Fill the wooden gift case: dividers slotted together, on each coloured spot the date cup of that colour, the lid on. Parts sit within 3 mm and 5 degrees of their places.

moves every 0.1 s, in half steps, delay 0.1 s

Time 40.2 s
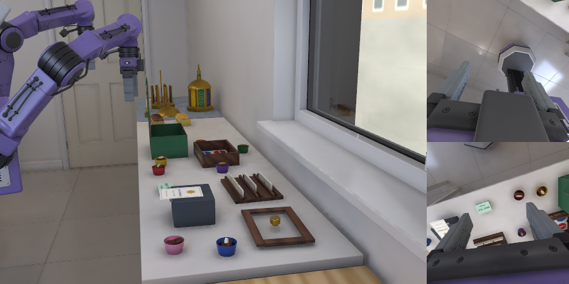C514 R434554609500600500492500600094e408519529 L372536700500600500547500412094e326502635

B500500560
L501498498 B500500551
B500500541
R502498496 L503498499 B500500530
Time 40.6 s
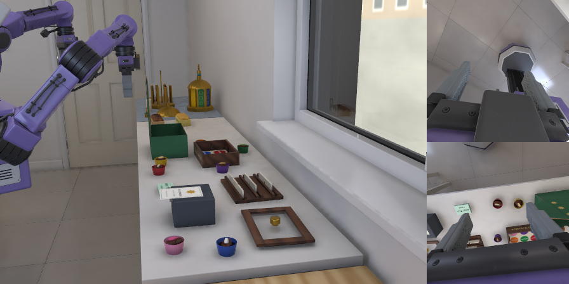C514 R427554628500600499476500597094e415519546 L350536708500600500561500421094e315502636

L503500497 B500500517
L505500498 B502500506
R502500496 B510500498
B523500494
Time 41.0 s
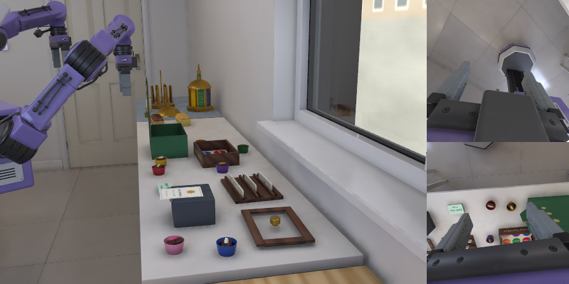C514 R425553633500600500471500596094e416519553 L345536710500600500565500424094e311502636

B537500490
B549499488
B557499486
B563499486
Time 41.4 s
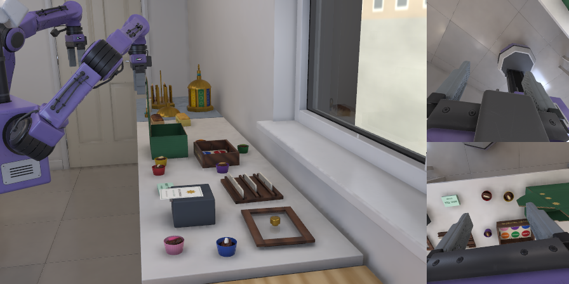C514 R436553639500600500474500596094e426519558 L358536718500600500563500422094e323502645

B564499486
R500500500 B563499486
B558499487
B551499489
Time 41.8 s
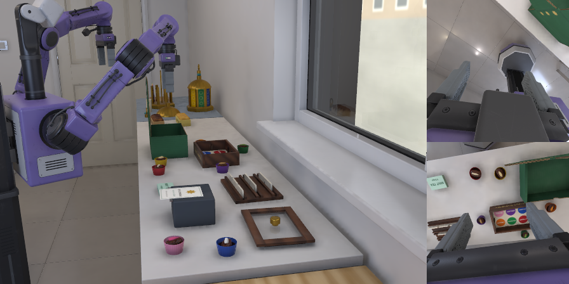C514 R463554652500600500478500598094e446519570 L389536734500600500559500419094e347502661

B540500491
B527500495
B512500497
hold
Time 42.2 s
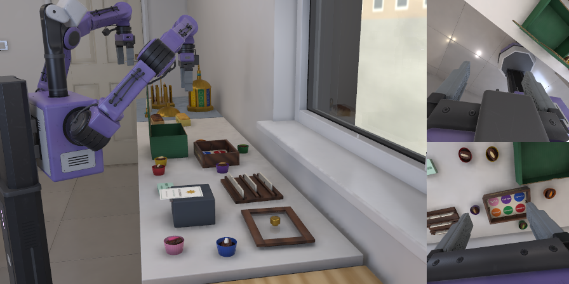C514 R477554658499600499480500598094e460519578 L405537742500600500557500418094e363502671

hold
hold
hold
hold
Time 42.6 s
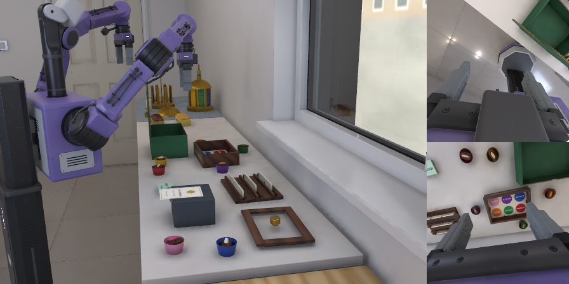C514 R476553657500600500480500598094e460519578 L403536741500600500557500418094e363502671

hold
hold
R506510483500508500460
R517522468500518500460
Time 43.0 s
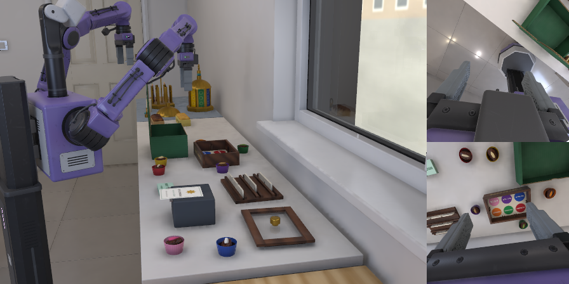C514 R476553657500600500481500598092e460519578 L404536741500600500557500418094e363502671

R532540444500530500460
R540550426500540500500
R546558413500548500500
R548562408500550500500
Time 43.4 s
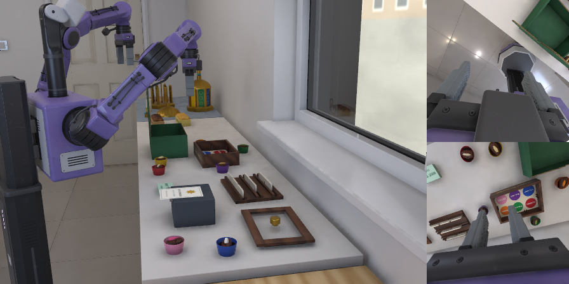C514 R481559649500600500497500600037e463521571 L404536742500600500557500418094e363502671

R548564408500552500500
R548564408500552500500
R546564407500552500500
R546562407500552500500
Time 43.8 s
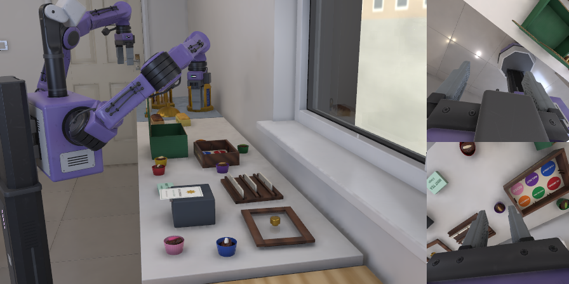C514 R488568636500600500521500598037e466528556 L404536742500600500557500418094e363502671

R546562407498550499500
R548564408498550499500
R548564408498550499500
R548564408500552500500
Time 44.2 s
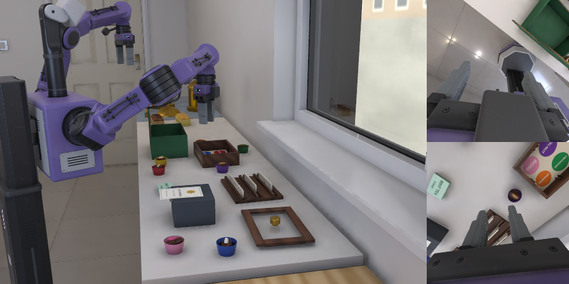C514 R495578622500600500547500588037e467535543 L404536742500600500557500418094e363502671

R549564406500552500500
R549564406500552500500
R548564408498552499500
R548564408498552499500
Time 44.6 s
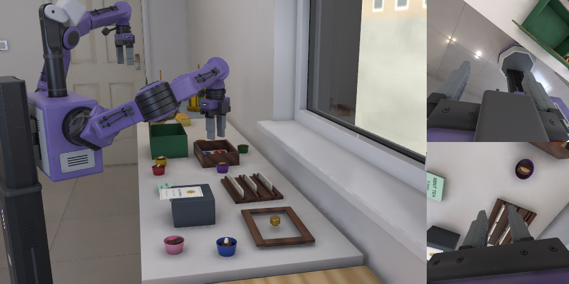C514 R504589605500600501573499569037e466544532 L404536742500600500557500418094e363502671

R547564409498552499500
R547564409500550500500
R543566414500550500500
R541564420500548500500
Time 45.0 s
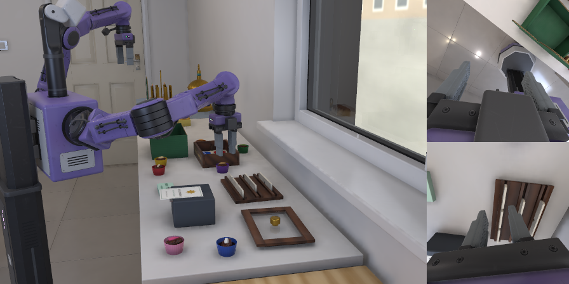C514 R512599591500600501589500546037e463553524 L404536742500600500557500418094e363502671

R533558436498542499500
R526546452498534499500
R515528472498522499500
hold
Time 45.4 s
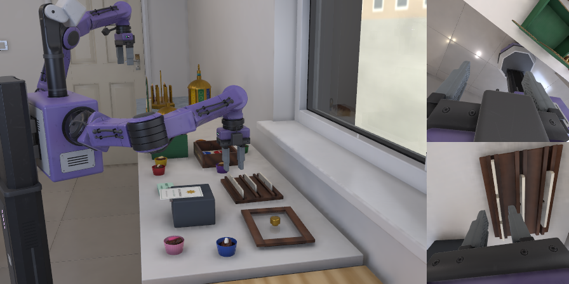C514 R517608581500600500597500525037e461561519 L404536741500600500557500418094e363502671

hold
hold
hold
R500518500
R499534497499500502500
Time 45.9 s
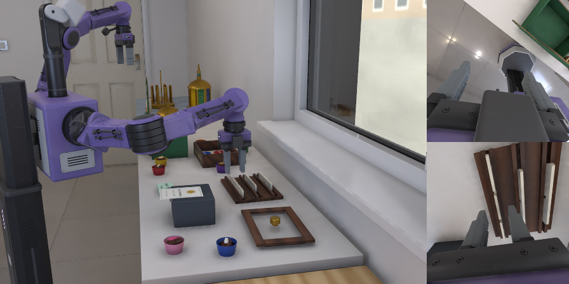C514 R517609580500600500598500522037e461563518 L404536742500600500557500418094e363502671

R499550497
R499552497
R500544500
R500532500
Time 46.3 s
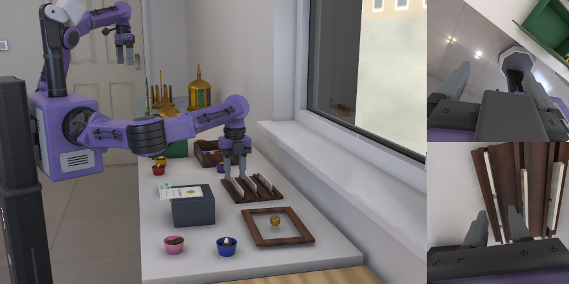C514 R517616580500600499598501522037e461564518 L404536742500600500557500418094e363502671

hold
hold
hold
hold
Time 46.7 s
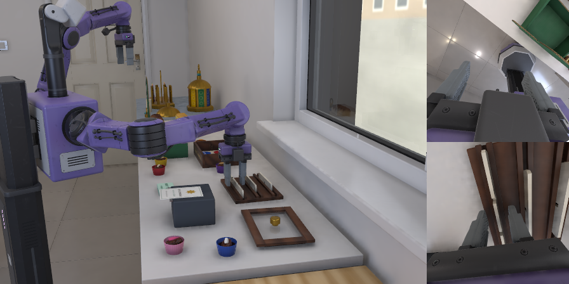C514 R517620580500600500598501522037e461565518 L404536742500600500557500418094e363502671

R500500500500500500463
hold
hold
hold
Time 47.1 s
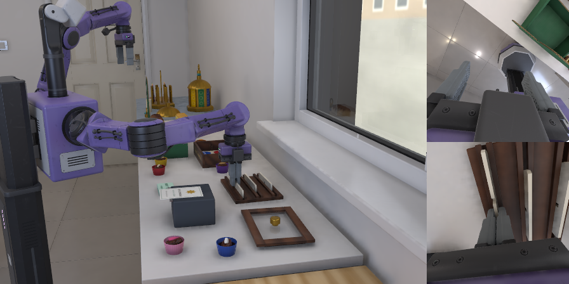C514 R517620580500600500598501522004e461565518 L404536742500600500557500418094e363502671

R500490500
R500470500
R498446514
R493426536
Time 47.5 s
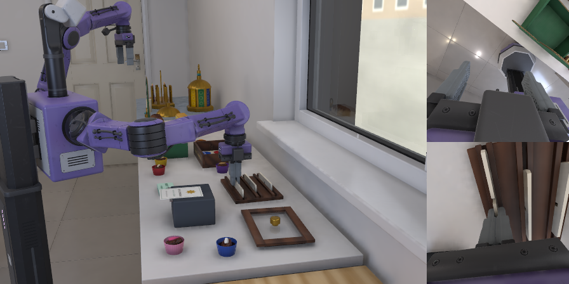C514 R517619580499600500598501522004e461565518 L404536742500600500557500418094e363502671

R487426569
R481436601
R476458625
R475476638
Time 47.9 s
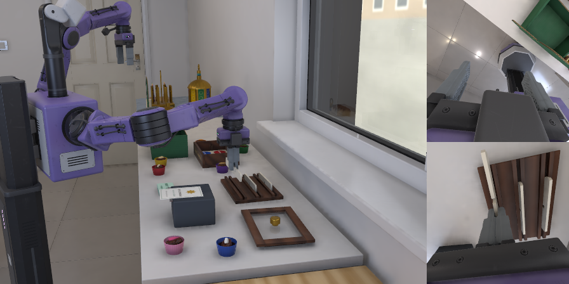C514 R516608588500600499598500522004e464557523 L404536741500600500557500418094e363502671

R475490644
R474498646
R474502646e541474604
R473504648e537482609
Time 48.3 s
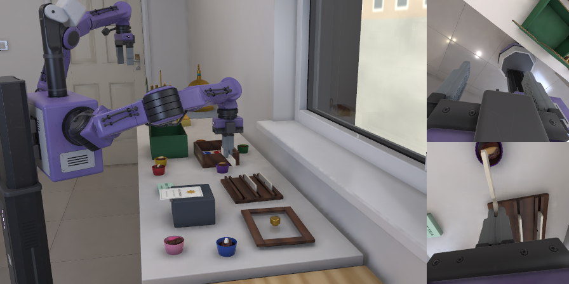C514 R512605609500600499598501522004e470547538 L404536742500600500557500418094e363502671

R473506648e532488613
R473506648e525488619
R474506646
R474506646
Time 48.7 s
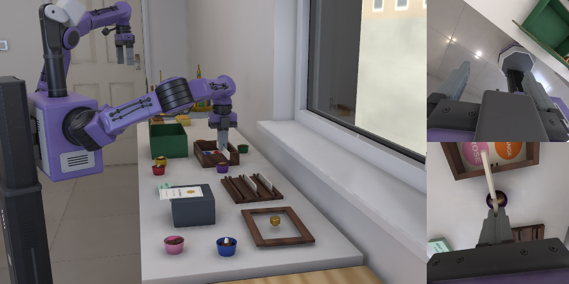C514 R508605632499600499598501522004e476544556 L404536742500600500557500418094e363502671

R474506646503502499500
R475506644
R476506632
R479506609
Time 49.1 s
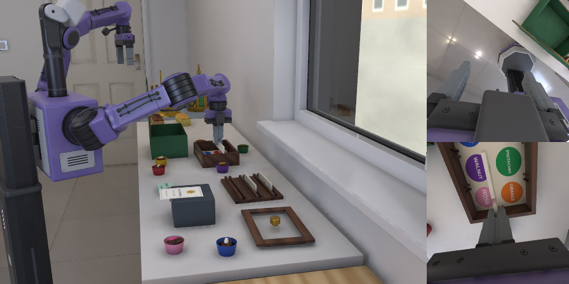C514 R504606655499600499598501521004e477543576 L404536742500600500557500418094e363502671

R485504577
R492502542
hold
R499500506
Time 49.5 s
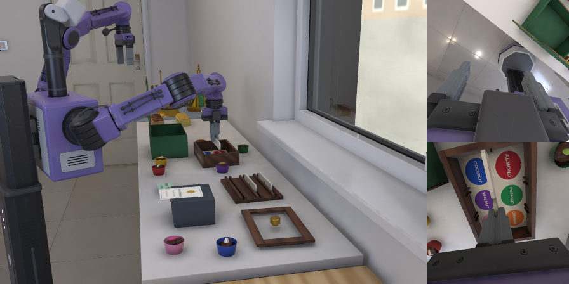C514 R501607669500600499598500521004e475545590 L404536742500600500557500418094e363502671

hold
hold
hold
R503510499
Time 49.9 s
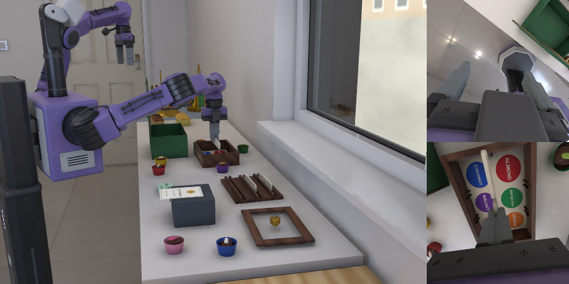C514 R501607670500600500598500521004e475545590 L404536742500600500557500418094e363502671

R505522498
R505532498
R503538499
R500540500
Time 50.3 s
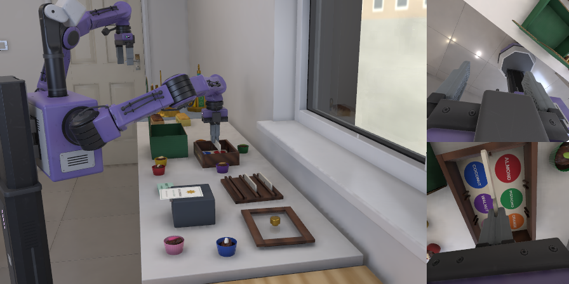C514 R502608670500600500598500521004e475546590 L404536742500600500557500418094e363502671

R500540500
R500538500
R500538500
R500534500
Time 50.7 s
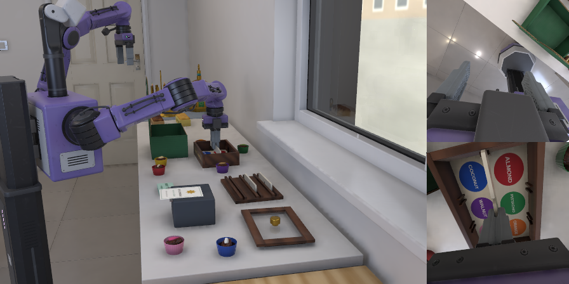C514 R502615670500600500598500521004e476549591 L404536742500600500557500418094e363502671

R500528500
R500520500
hold
hold
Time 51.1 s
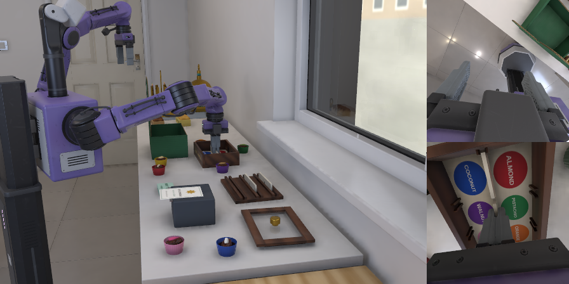C514 R502620670500600500598500521004e477551591 L404536742500600500557500418094e363502671

hold
hold
R500504500500498500532
hold
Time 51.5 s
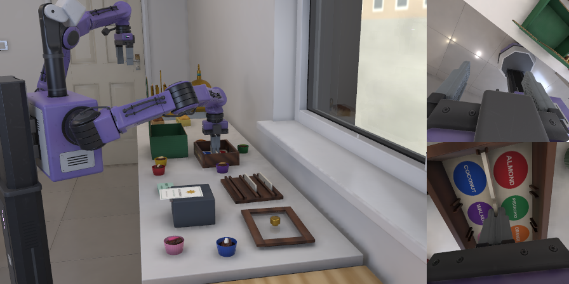C514 R502620670500600500598500521004e477551591 L404536741500600500557500418094e363502671

R500504500
hold
R500494500
R500478500
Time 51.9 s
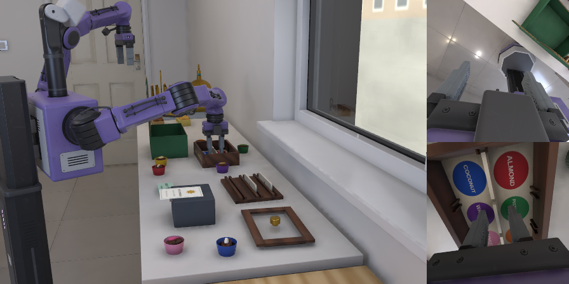C514 R502621670500600500598500522036e477552591 L404536742500600500557500418094e363502671

R500458500
R502428496
R503406488
R511400461
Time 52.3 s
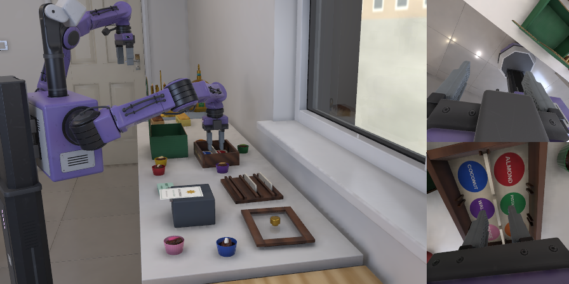C514 R502614669500600500598500522036e476549590 L404536742500600500557500418094e363502671

R520410430
R533440398
R540466378
R543488366
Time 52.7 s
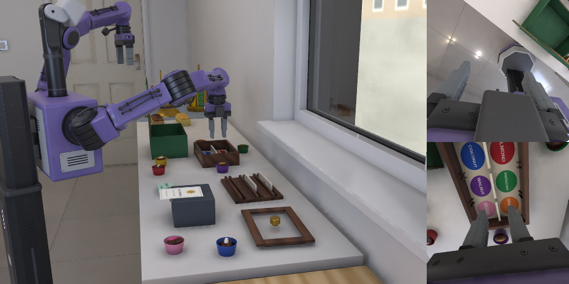C514 R505601659500600500598500522036e476542582 L404536742500600500557500418094e363502671

R543496361
R543500361
R543500361
R543502361
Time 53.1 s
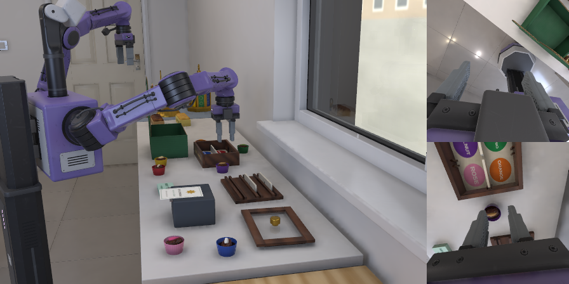C514 R512600638500600501598500522036e476541564 L404536742500600500557500418094e363502671

R544502359
R544502359
R544502359
R545502360
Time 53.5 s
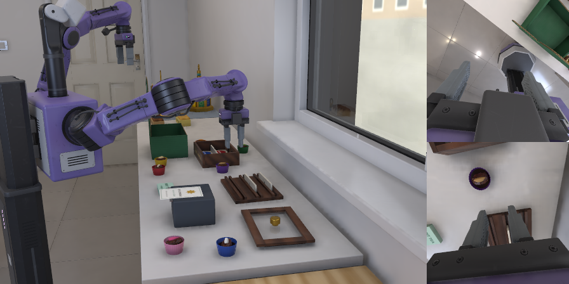C514 R518600619500600501598500522036e473544547 L404536742500600500557500418094e363502671

R545508362
R540528373
R535552388
R525566419
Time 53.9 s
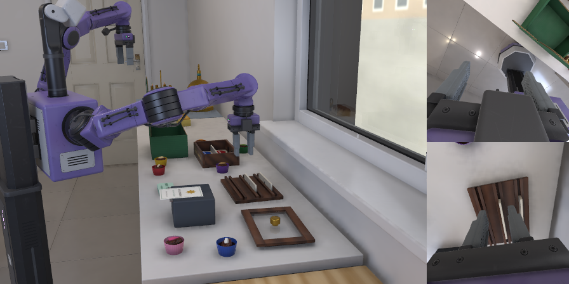C514 R526601595500600501598500522036e469548535 L404536741500600500557500418094e363502671

R515568452
R507548479
hold
hold
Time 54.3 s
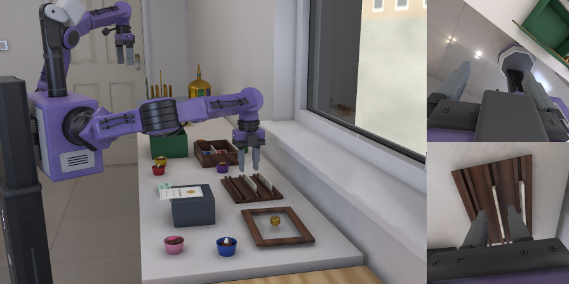C514 R529611587500600500598500522036e468553530 L404536741500600500557500418094e363502671

hold
hold
R498514499
R499528497
R499540497
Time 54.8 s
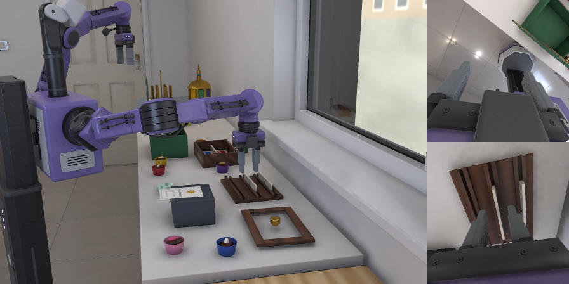C514 R529612587500600500598500522036e468554529 L404536742500600500557500418094e363502671

R498544499
R500536500
R500526500
R500514500
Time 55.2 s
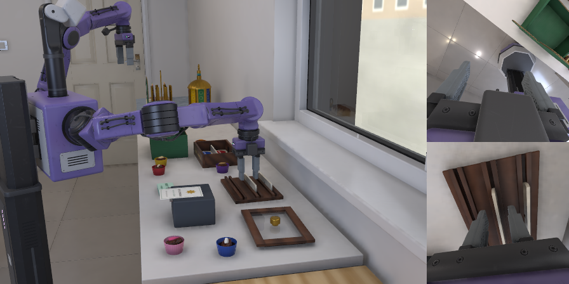C514 R528618587500600500598500522036e468556529 L404536741500600500557500418094e363502671

hold
hold
hold
R500500500500500500464
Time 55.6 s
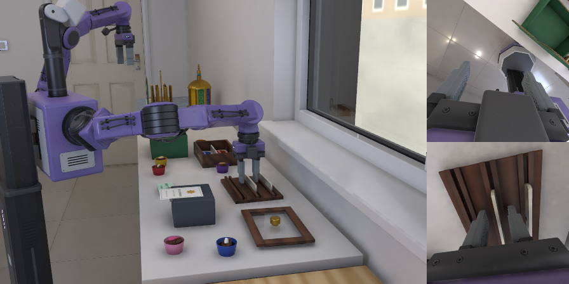C514 R529620587500600500598500522036e468556529 L404536742500600500557500418094e363502671

hold
hold
hold
hold
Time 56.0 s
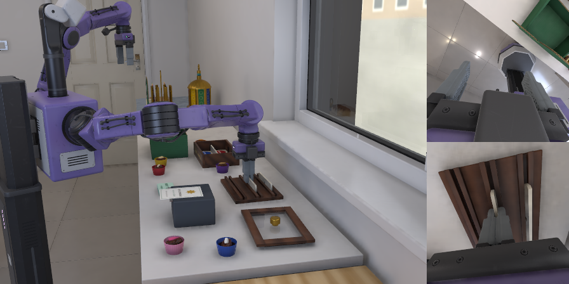C514 R529620587500600500598500522004e468556529 L404536742500600500557500418094e363502671

hold
R500488500
R500470500
R496446514
R490426537
R484426559500508500500
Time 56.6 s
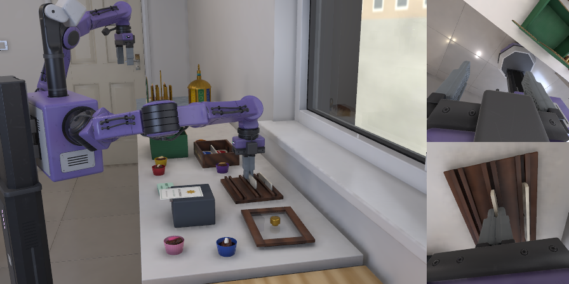C514 R529617587500600500598500522004e468555529 L404536741500600500557500418094e363502671

R482440569500520500500
R481462571500534500500
R481478571502542501500
R481488572502548501500
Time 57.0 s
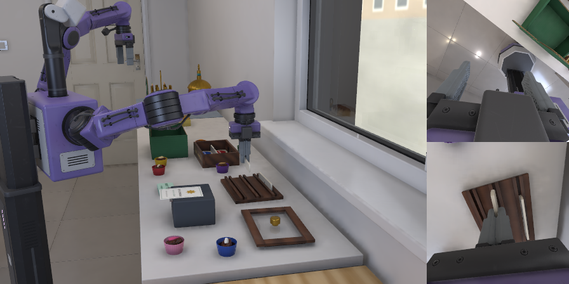C514 R526606597500600500599500514004e470550534 L404536742500600500557500418094e363502671

R479490576502550501500
R478494582500550500500
R478496589500550500500
R475500594500550500500
